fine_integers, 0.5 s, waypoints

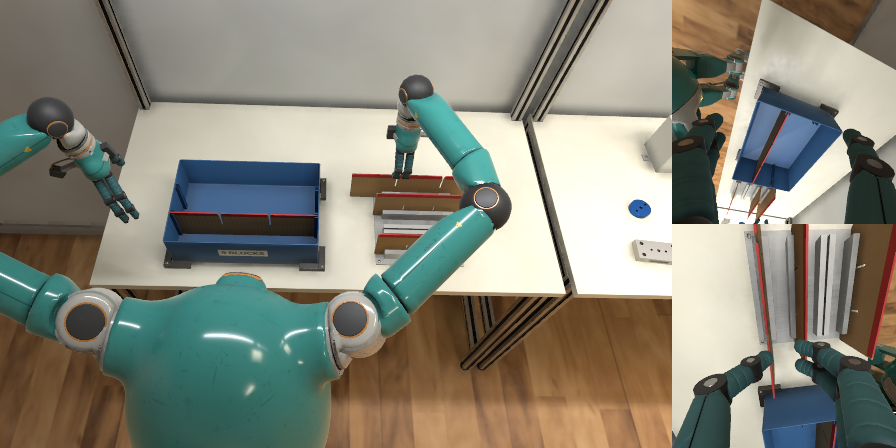R 509 -358 168, -9 1 -100, -100 0 9, 23, tips 0 -21 145, 12 19 147, -12 20 146. L 359 259 260, 7 -20 -98, 94 34 0, 126, tips 0 75 145, 12 -74 147, -12 -74 147. Base. Camera -249 -166 1150, 51 -3 -86, 1 -100 4
50868,-35814,16766,21787,-21793,-1075,2296,0,-2054,14508,1152,1941,14653,-1152,1962,14644,35944,25933,26043,16966,24275,-1811,12610,0,7514,14545,1151,-7405,14655,-1152,-7405,14655,0,0,0

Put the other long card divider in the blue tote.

52831,-42709,16647,21764,-21790,-985,2283,0,-2019,14531,1151,1977,14663,-1152,1955,14659,35975,25930,26020,16971,24280,-1811,12610,0,7514,14545,1152,-7405,14655,-1152,-7405,14655,-14,-6,-2
